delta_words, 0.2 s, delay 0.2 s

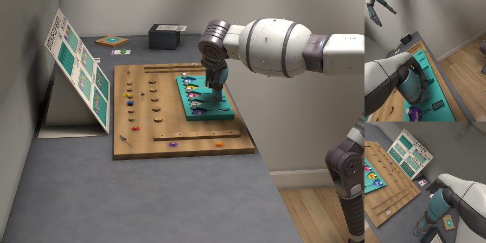R -13 413 2168, 0 100 0, -88 0 -47, 119, tips 21 -14 152, 30 130 154, 6 130 155. L 96 650 1685, -1 100 7, 10 7 -99, 0, tips 25 -43 134, 28 -68 136, 9 -55 84. Camera 696, 0 40 92, 100 0 0

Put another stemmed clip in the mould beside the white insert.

R right 0 L right 3 down 3 away 3 cw 1 tipright 1 open 1t500496498i500503498m500500500
